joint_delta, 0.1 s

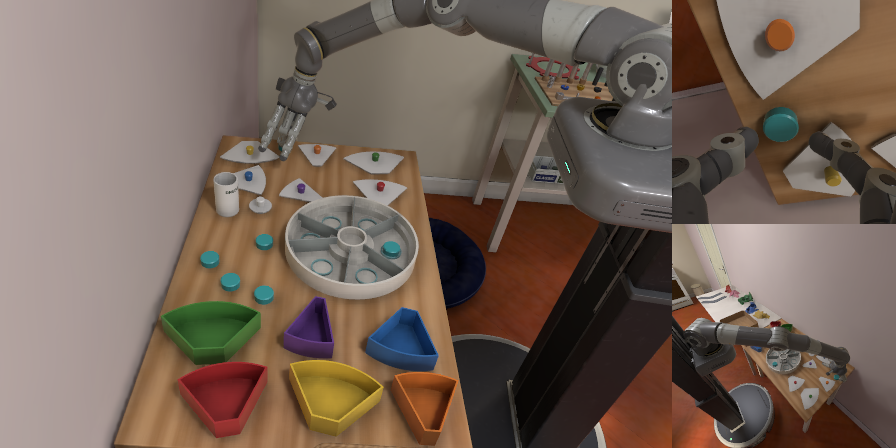R joints 42 87 22 39 -34 54 -126, 724 -422 51, 21 0 -98, 14 99 3, 48, tips 0 -37 176, 30 122 159, 0 35 178, -30 122 159. Torso joints 916. Camera 493 829 812, 4 -76 -65, -99 -13 9

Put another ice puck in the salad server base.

R497511501483500498496499t500500500i500503497m500500500r500503497
